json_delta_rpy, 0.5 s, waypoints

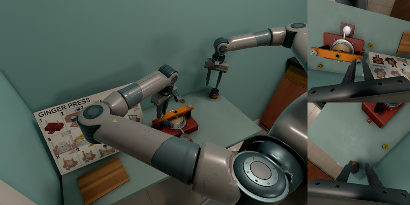R 603 -296 144, 0 0 -100, 91 42 0, 50. L 567 129 173, 15 3 -99, -19 98 0, 23. Base. Camera 52 491 841, 62 -39 -68, -56 -83 -4

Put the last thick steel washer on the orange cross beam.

{"right": {"position": {"x": 12.5, "y": 18.3, "z": 2.4}, "rotation": {"roll": -1.2, "pitch": -0.3, "yaw": 6.9}}, "left": {"position": {"x": 0.5, "y": -0.3, "z": -17.7}, "rotation": {"roll": -0.3, "pitch": -0.2, "yaw": 0.0}, "grip": 0.28}, "base": {"forward": 0.0, "left": -0.1, "turn_left": 0.0}}
